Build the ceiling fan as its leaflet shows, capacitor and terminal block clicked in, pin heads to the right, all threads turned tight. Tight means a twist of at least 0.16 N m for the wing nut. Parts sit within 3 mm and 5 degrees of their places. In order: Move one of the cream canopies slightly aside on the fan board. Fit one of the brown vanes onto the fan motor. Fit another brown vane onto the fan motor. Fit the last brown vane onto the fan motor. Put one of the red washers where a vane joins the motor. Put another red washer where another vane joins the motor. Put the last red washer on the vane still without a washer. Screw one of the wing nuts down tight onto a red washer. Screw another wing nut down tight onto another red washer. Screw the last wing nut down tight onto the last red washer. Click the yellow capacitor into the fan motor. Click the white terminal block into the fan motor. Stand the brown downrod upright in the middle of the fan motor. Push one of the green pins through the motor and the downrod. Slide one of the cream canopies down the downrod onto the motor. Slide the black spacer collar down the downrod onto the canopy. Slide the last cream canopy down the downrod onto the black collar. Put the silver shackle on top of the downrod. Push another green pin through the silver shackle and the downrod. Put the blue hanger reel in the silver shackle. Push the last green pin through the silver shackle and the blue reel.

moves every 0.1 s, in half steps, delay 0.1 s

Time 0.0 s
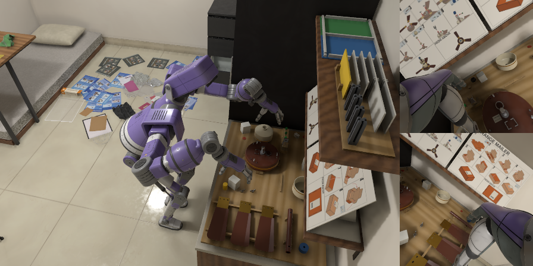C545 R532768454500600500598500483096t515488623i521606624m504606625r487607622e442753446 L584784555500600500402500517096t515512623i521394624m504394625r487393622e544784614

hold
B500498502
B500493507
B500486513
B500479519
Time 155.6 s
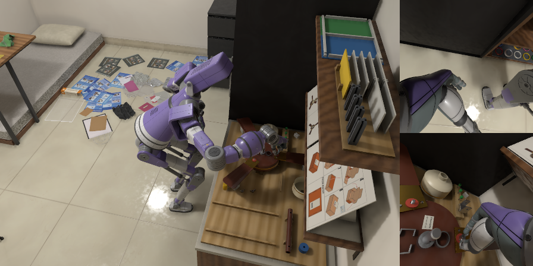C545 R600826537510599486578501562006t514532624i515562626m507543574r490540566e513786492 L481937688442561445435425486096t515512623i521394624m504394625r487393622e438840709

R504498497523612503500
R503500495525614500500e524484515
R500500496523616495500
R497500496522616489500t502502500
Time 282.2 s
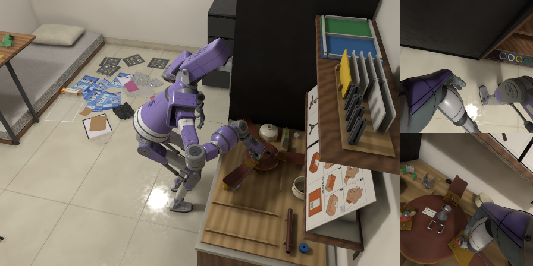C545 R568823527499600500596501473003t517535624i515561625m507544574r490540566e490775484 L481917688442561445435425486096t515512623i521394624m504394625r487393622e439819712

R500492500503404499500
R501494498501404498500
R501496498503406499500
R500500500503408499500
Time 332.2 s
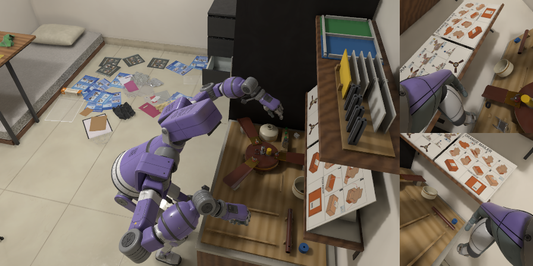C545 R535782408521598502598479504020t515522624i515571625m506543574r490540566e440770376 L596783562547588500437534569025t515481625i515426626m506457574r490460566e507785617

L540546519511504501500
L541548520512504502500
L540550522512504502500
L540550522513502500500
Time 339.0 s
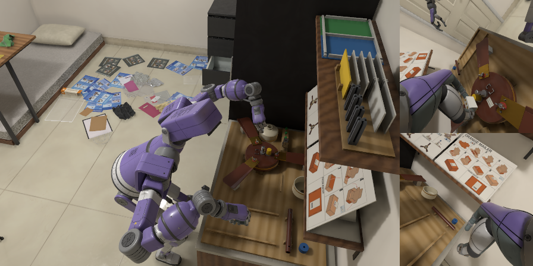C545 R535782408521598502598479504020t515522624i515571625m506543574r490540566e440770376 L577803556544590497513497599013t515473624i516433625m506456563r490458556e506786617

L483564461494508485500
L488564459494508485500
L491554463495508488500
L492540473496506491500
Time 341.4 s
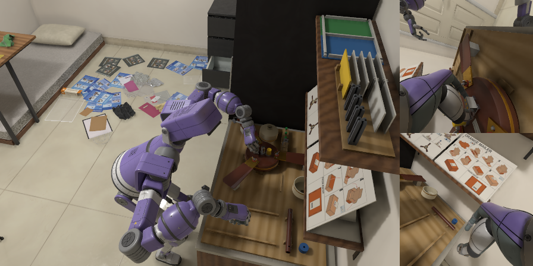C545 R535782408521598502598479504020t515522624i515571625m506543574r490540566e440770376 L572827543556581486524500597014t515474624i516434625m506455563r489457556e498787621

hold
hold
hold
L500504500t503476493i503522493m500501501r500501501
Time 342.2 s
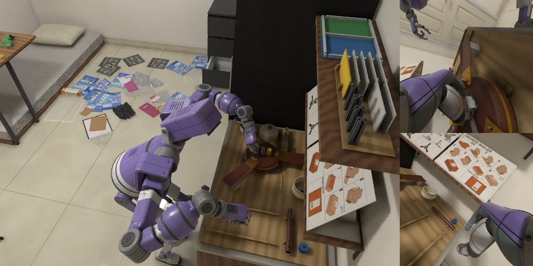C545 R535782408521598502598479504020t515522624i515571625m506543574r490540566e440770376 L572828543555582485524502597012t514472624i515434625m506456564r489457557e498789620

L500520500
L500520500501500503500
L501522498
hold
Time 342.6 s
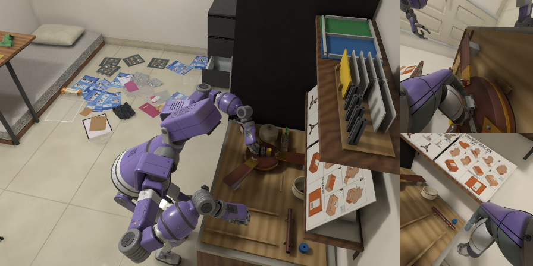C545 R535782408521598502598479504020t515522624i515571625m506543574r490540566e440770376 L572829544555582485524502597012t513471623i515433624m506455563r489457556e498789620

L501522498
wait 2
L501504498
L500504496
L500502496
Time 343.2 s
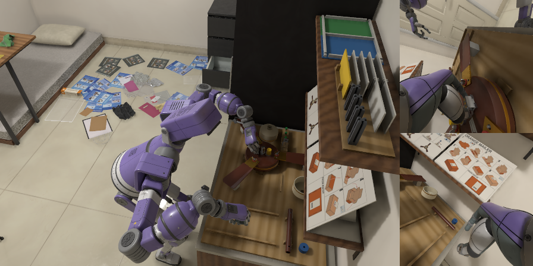C545 R535782408521598502598479504020t515522624i515571625m506543574r490540566e439770376 L572828544554583486524502597012t514471623i515433624m506455563r489457556e498789620

L499496497
hold
Lt506456476
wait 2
L500500500
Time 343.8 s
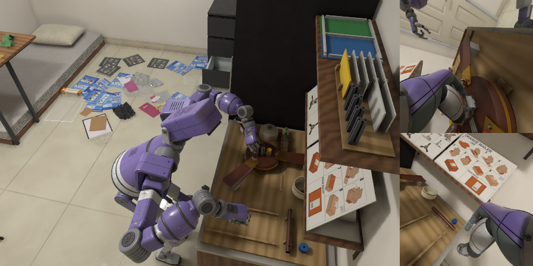C545 R535782408521598502598479504020t515522624i515571625m506543574r490540566e440770376 L572828544554583486524501597012t514471624i515433624m506455563r489457556e499790620

hold
hold
hold
L500500500
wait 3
Lt504467486i506534486
Lt501490498i502511498
Lt500501500i500499500
Lt500501500
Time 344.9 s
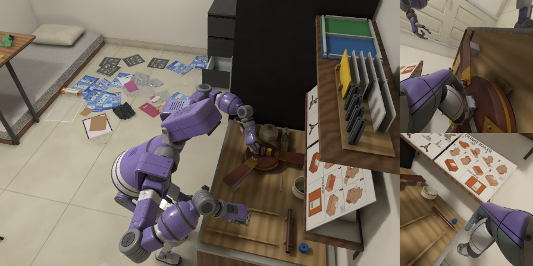C545 R535782408521598502598479504020t515522624i515571625m506543574r490540566e440770376 L572828544554583485524502597013t514472624i515432625m506455563r489457556e498789620

Lt500501499i500498499
Lt500501500i500498500
Lt500507500i500494500m500501502r500501502
Lt501508501i500494501m500501506r500501505
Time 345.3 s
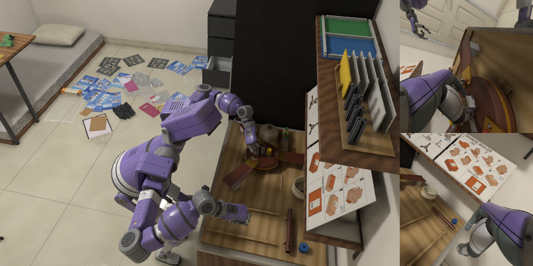C545 R535782408521598502598479504020t515522624i515571625m506543574r490540566e440770376 L572828544554583485524502597017t514474624i515429625m506455563r489457556e498789620

Lt501506501i500496501r500501505
Lt501502500i500500501m500500506r500501505
Li500503500m500500505r501501504
Li500502500m500501505r501502504
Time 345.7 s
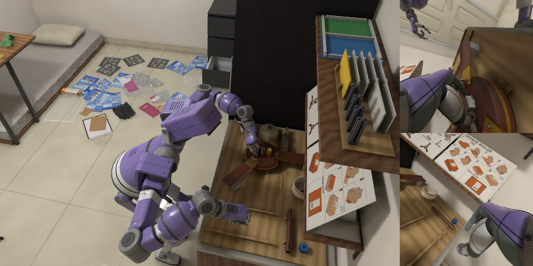C545 R535782408521598502598479504020t515522624i515571625m506543574r490540566e440770376 L572828544554583485524502597025t515481624i515425626m506456570r489458562e498789620

hold
hold
L496484500
L491468500
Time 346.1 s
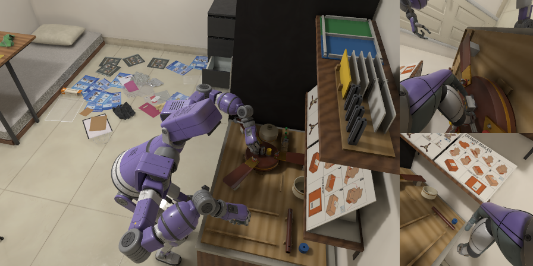C545 R535782408521598502598479504020t515522624i515571625m506543574r490540566e440770376 L572828544554583485524502597024t515480624i515426626m506457574r490460566e498789620

L488460500
L487460502
L489464503
L492472502
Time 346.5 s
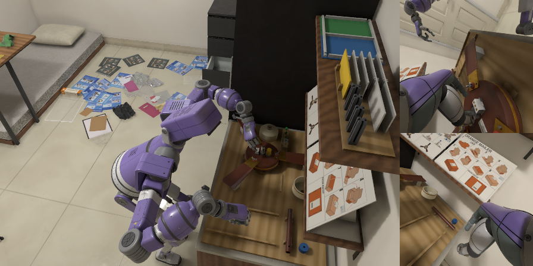C545 R535782408521598502598479504020t515522624i515571625m506543574r490540566e440770376 L570819544554583486524501597024t515480624i515426626m506457574r490460566e497783621

L496484500
hold
L500500500
hold
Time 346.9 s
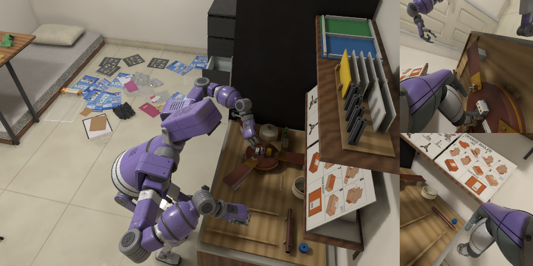C545 R535782408521598502598479504020t515522624i515571625m506543574r490540566e440770376 L569817544554583485524502597024t515480624i515426626m506457574r490460566e496780622

hold
Lt500503501i500496501m500500504
Lt500513502i502485502m499494523
Lt500523501i506476500m498471544
Lt500526498i506476497m499448544
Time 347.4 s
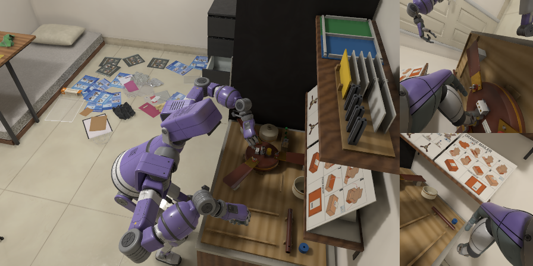C545 R535782408521598502598479504020t515522624i515571625m506543574r490540566e440770376 L569817544554583485524502597031t515485625i515420627m506457581r490460566e496779622

Lt500519497i506483497m500445526
Lm502463507
Lm502483500
Li501500500
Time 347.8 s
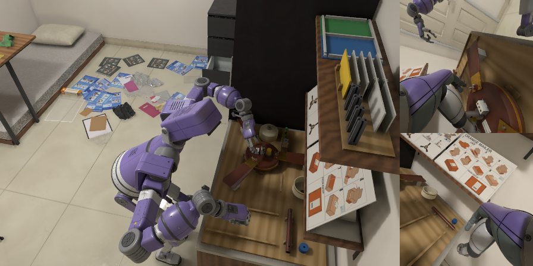C545 R535782408521598502598479504020t515522624i515571625m506543574r490540566e440770376 L569817544554583485524502597096t515511623i523394624m505399626r490460566e496779622

hold
hold
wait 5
L494480485499496506500t500490501i500509501m500506500
L489458466498492512500t500484501i500515501m500511500
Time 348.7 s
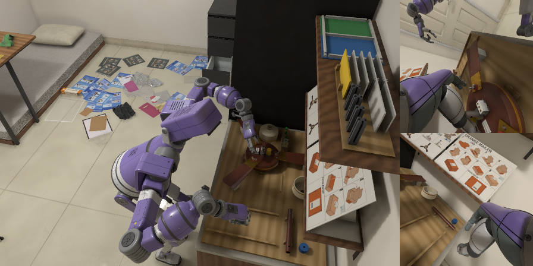C545 R535782408521598502598479504020t515522624i515571625m506543574r490540566e440770376 L569817544554583485524502597096t515512623i524394624m507393625r490460566e496779622

L485438444497490519500t500485501i500514501m500512500
L483426427498486524500t500487500i500512500m500512500
L484422412499482527500t500487500i500512500m500512500
L489424399496480528500t500486500i500511500m500512500
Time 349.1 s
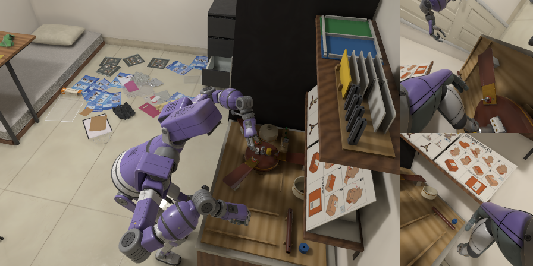C545 R535782408521598502598479504020t515522624i515571625m506543574r490540566e440770376 L566805533543589488516506599071t515495624i524411626m506407625r490460566e509792614

L497434389496478528500t500494500i500511500m500512500
L502446387498478524500t500497500i500505500m500512500
L507460395498478520500t500498500i500504500m500505500
L510474403499478518500i500502500m500504500
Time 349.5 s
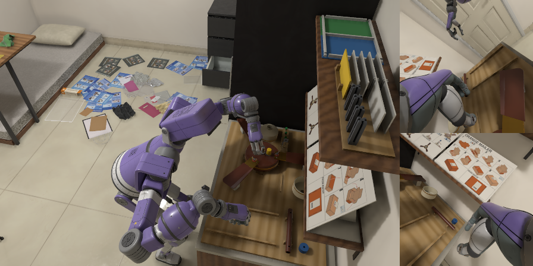C545 R535782408521598502598479504020t515522624i515571625m506543574r490540566e440770376 L564791511526596492499509600045t515484624i524424626m506422625r490460566e534792592

L511486417500480513500t500501500i500501500m500501500
L513494425499482511500t501492499i500505499m500506499r500499499
L521502416497478510500t500498500i500501500m500501500r500500501
L527508396498472512500t501492499i500504499m500504499r499500500
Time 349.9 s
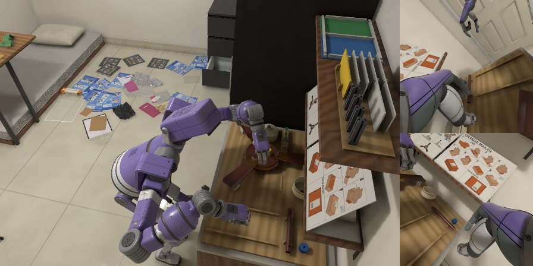C545 R535782408521598502598479504020t515522624i515571625m506543574r490540566e440770376 L567787492516599495483507598040t515482624i524427625m506427625r490460565e544788574

L533516386498468512500t500502500i500498500m500498500r500500501
L537528386497464510500
L541538390497460505500
L545548392498458504500
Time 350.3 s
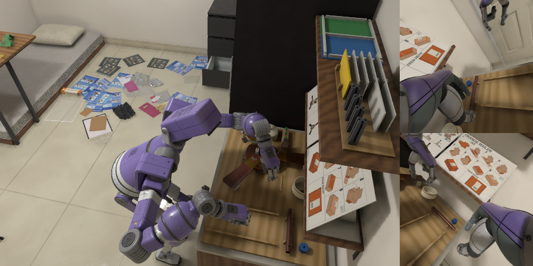C545 R535782408521598502598479504020t515522624i515571625m506543574r490540566e440770376 L573791469508600497460505591036t515479624i524428625m506427625r490460566e549785553

L545558400496454503500
L548568408496452500500
L547574421493452496500
L542572436492454493500e482512438
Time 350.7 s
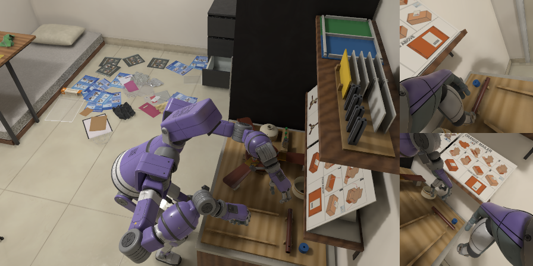C545 R535782408521598502598479504020t515522624i515571625m506543574r490540566e440770376 L583803447505600498432505573038t515480624i524427625m506426625r490460566e547786533

L536566451494460494500e484502450
L531558464494464494500e488490464
L531564469493462492500e486488463
L533570472492458489500e480490453
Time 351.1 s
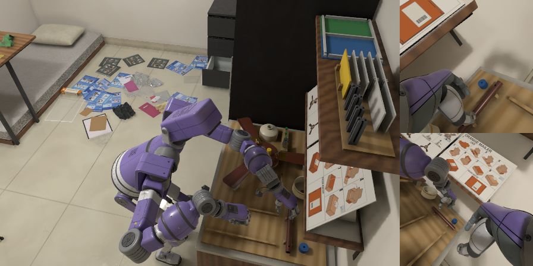C545 R535782408521598502598479504020t515522624i515571625m506543574r490540566e440770376 L591817436509600497413510549038t515480624i524427625m506426625r490460566e544786521

L528558479491464491500e479494455
L521544486495474493500e480498462
L512524495497488496500e490500481
hold
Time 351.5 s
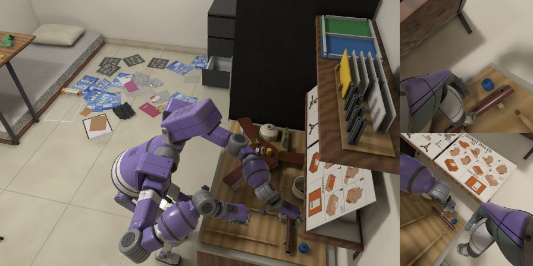C545 R535782408521598502598479504020t515522624i515571625m506543574r490540566e439770376 L597829431517598496405517525038t515480624i524427625m506426625r490460566e540785511

hold
hold
L500518500500498500500
L503534499
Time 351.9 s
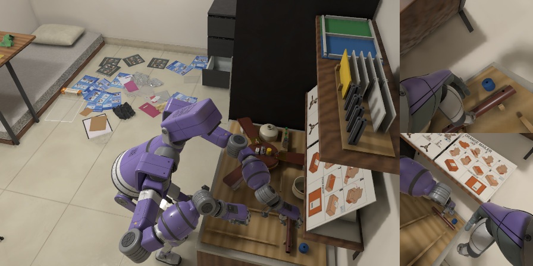C545 R535782408521598502598479504020t515522624i515571625m506543574r490540566e440770376 L598830431518598496404518523038t515480624i524427625m506426625r490460566e539785510

L503540499
L503538499
L501532498
L501526498
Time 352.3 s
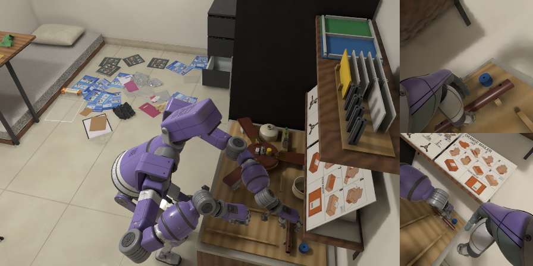C545 R535782408521598502598479504020t515522624i515571625m506543574r490540566e440770376 L598837431518598496404518522038t515480624i524427625m506426625r490460566e538789509

L502514501
hold
hold
hold
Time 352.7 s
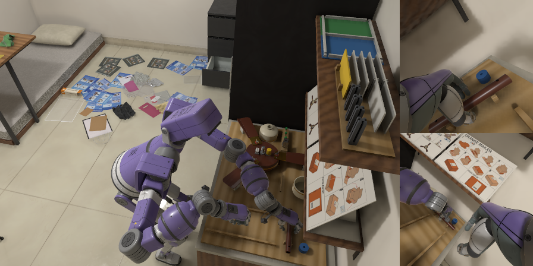C545 R535782408521598502598479504020t515522624i515571625m506543574r490540566e440770376 L599841431518598496404518522038t515480624i524427625m506426625r490460566e537790508

Lt500496500i500504500m500504500
hold
Li500504500m500504500
Lt500497500i500504500m500504500
Lt500497500i500504500m500504500
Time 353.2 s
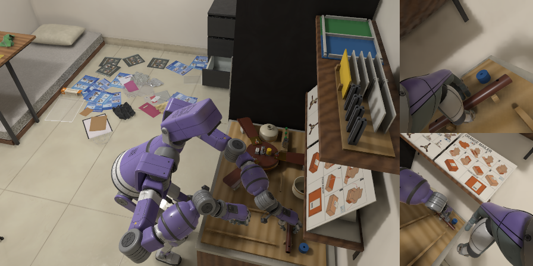C545 R535782408521598502598479504020t515522624i515571625m506543574r490540566e440770376 L599841431518598496404518522031t515476624i524431625m506430625r490460566e537790508

Li500504500m500504500
Lt500497500i500504500m500504500
Lt500497500i500504500m500504500
Lt500497500i500504500m500504500
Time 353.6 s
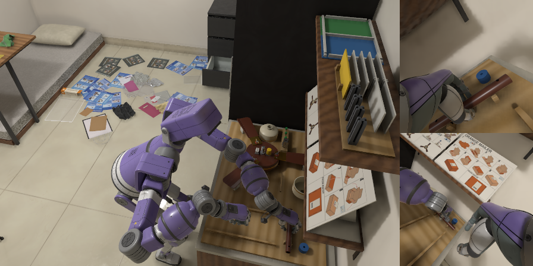C545 R535782408521598502598479504020t515522624i515571625m506543574r490540566e440770376 L599841431518598496404518522023t515474624i524435625m506435625r490460566e537790508

Lt500497500i500504500m500504500
Li500501500m500501500
Lt500491498i499503499m500503499r500500498
Lt501484496i499506498m499506497r500500497
Lt501484495i499507497m499507496
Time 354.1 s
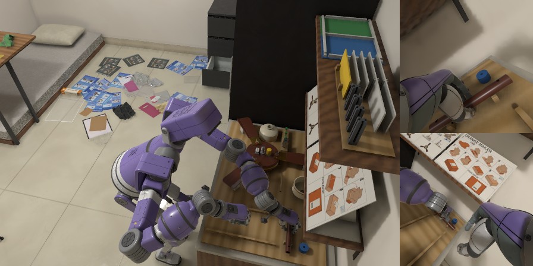C545 R535782408521598502598479504020t515522624i515571625m506543574r490540566e440770376 L599841431518598496404518522018t515471624i523438625m506438625r490460565e537790508

Lt502483495i499509497m499509496r500500497
Lm500509497r500500497
hold
Lr500500497
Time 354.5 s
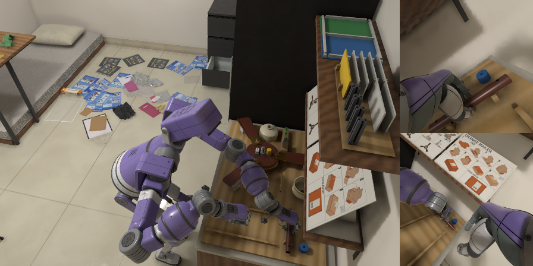C545 R535782408521598502598479504020t515522624i515571625m506543574r490540566e440770376 L599841431518598496404518522017t515471624i524438625m506438625r490460561e537790508

hold
L498490499t501483495r500499497
L498472499
L495450502496502503500
L483432507490506506500r499499498e529470543
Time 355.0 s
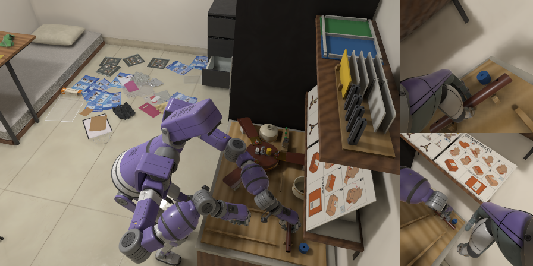C545 R535782408521598502598479504020t515522624i515571625m506543574r490540566e440770376 L598839431518598496404518522017t515471624i524439625m506438625r490459558e538789509

L477426513487508507500e534462555
L478434515486506508500e529456555
L481434519483506511500e527468556
L478424527477506513500e526478573
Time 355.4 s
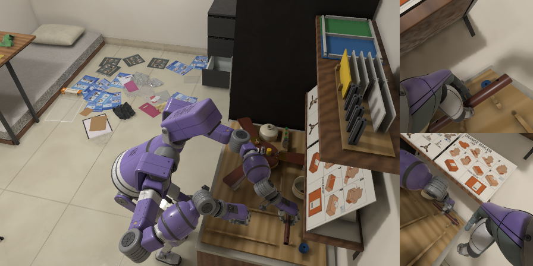C545 R535782408521598502598479504020t515522624i515571625m506543574r490540566e439770376 L594824432513598487404516525017t515471624i524439625m506439625r489458556e544782518

L479410543471506516500e526480590
L478404557464506519500
L483406566459506521500
L487416575459504521500
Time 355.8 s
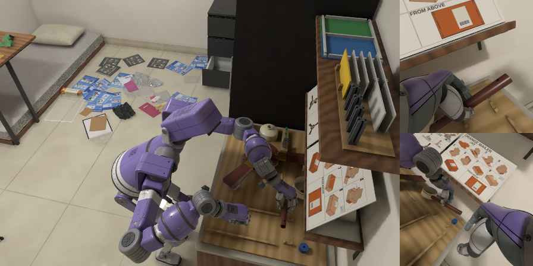C545 R535782408521598502598479504020t515522624i515571625m506543574r490540566e439770376 L589806440502594466404511526017t515471624i524439625m506439625r489458556e549778536

L492430573462502520500
L495448563468500517500
L499458561469500515500
L499460572466498516500
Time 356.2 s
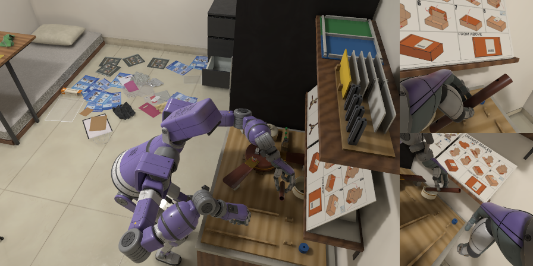C545 R535782408521598502598479504020t515522624i515571625m506543574r490540566e439770376 L586790454489580441403506525017t515471624i524439625m506438625r489458556e549781557

L500460591461496517500
L501464607458494518500
L501472619454492518500
L502480622455492516500
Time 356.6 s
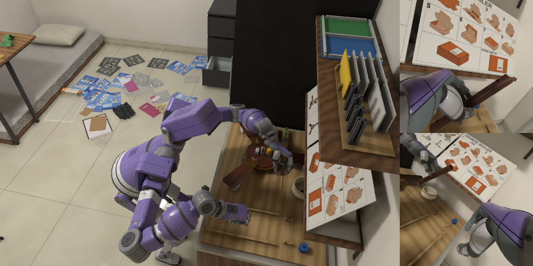C545 R535782408521598502598479504020t515522624i515571625m506543574r490540566e439770376 L585781472483559421402501521017t515471624i524439625m506438625r489458556e543789577

L501490624458490514500e419526611
L499498620462488511500e410514606
L497508619464488508500e404504598
L495518622468488505500e399490589
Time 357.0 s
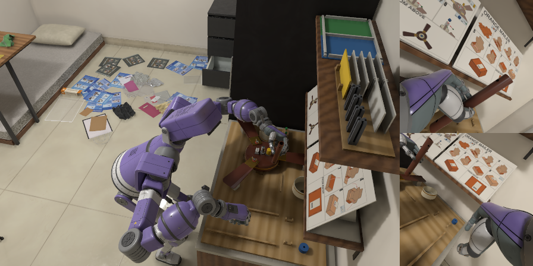C545 R535782408521598502598479504020t515522624i515571625m506543574r490540566e439770376 L585777497486530406401497514017t515471624i524439625m506438625r489458556e526795601

L494520611473488504500
L496520587481490501500
L495522568487492500500
L494524565488492498500
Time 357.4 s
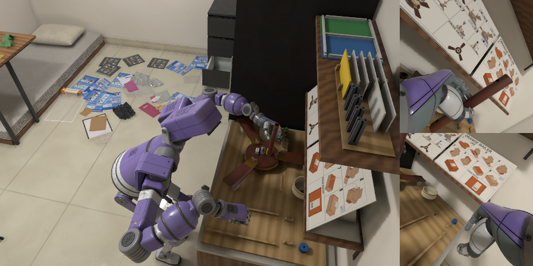C545 R535782408521598502598479504020t515522624i515571625m506543574r490540566e439770376 L584780520494510401400497506017t515471624i524439625m506438625r489458556e506792616

L491526566489492499500t503483495r500499500
L490528569490492497500
L490528565493494496500
L492524553495494497500
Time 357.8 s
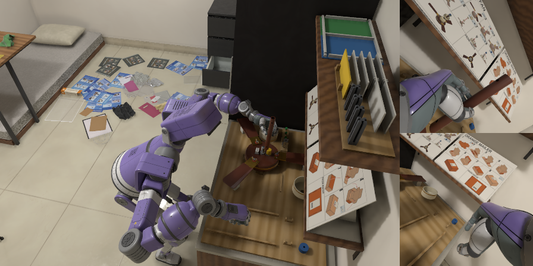C545 R535782408521598502598479504020t515522624i515571625m506543574r490540566e439770376 L582785535501502400400499499017t515471624i524439625m506439625r489457556e494798619

L494516536496496500500
L498508517498498499500
hold
hold
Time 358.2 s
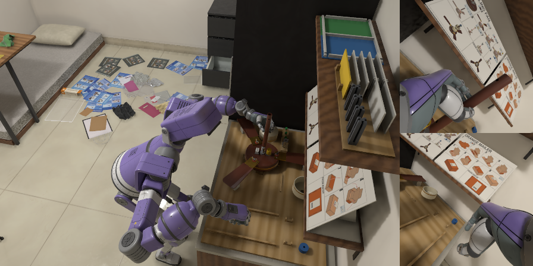C545 R535782408521598502598479504020t515522624i515571625m506543574r490540566e439770376 L581789543504500400400500496017t515471624i524439625m506439625r489457556e487805618

hold
L498512499502498501500
L497524501504496502500
L499524502
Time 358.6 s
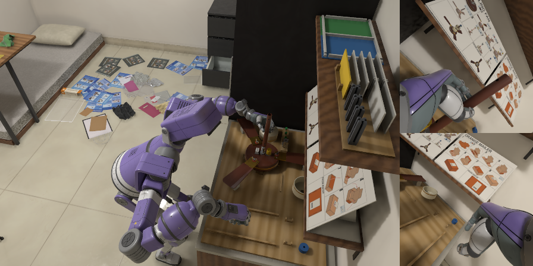C545 R535782408521598502598479504020t515522624i515571625m506543574r490540566e440770376 L581790543505500400400501495017t515471624i524439625m506439625r489457556e487806618

L500518500500498500500
L501510498
hold
hold
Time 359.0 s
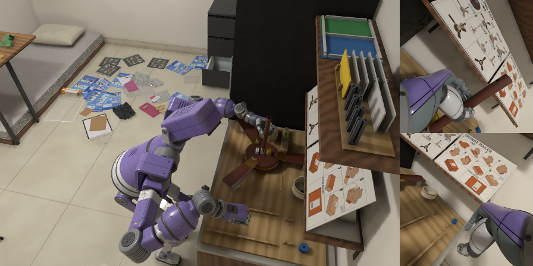C545 R535782408521598502598479504020t515522624i515571625m506543574r490540566e440770376 L581794543506501400400500494017t515471624i524439625m506439625r489457556e486808617

hold
L500514500
L500528500
L500534500
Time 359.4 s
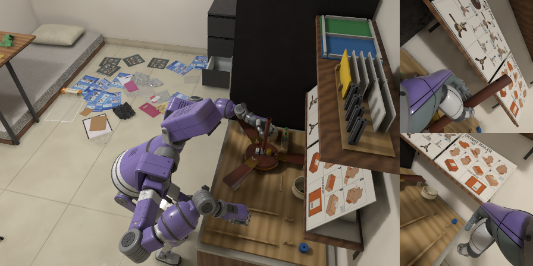C545 R535782408521598502598479504020t515522624i515571625m506543574r490540566e440770376 L581796543506501400400500494017t515471624i524439625m506439625r489457556e485808617

L500532500
L500524500
L500516500
hold
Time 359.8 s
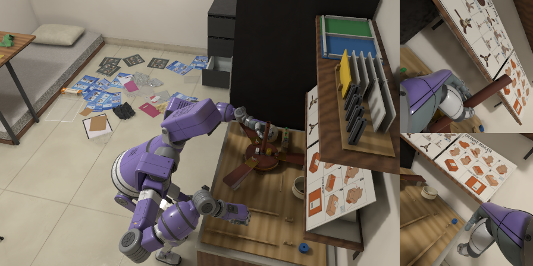C545 R535782408521598502598479504020t515522624i515571625m506543574r490540566e440770376 L581802543506501400400500494017t515471624i524439625m506439625r489457556e484814614

L500502500
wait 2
Lt501491498i499504499m500505498
Lt499500500i500501500m500501500
Lt500501500i500499500m500499500
Lt500501500i500498500m500498500
Lt500501500i500497500m500497500
Lt500502500i500497500m500497500
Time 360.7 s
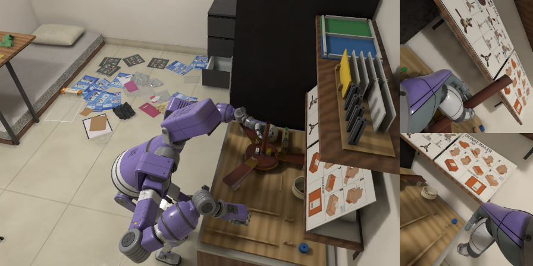C545 R535782408521598502598479504020t515522624i515571625m506543574r490540566e440770376 L581803543506501400400500494021t515473625i524437625m507437626r489457556e484814614

Lt500508500i500491500m500490500r500502504
Lt500508500i500490500m500490500r500501505
Lr500501505
Lt500502500r501501506
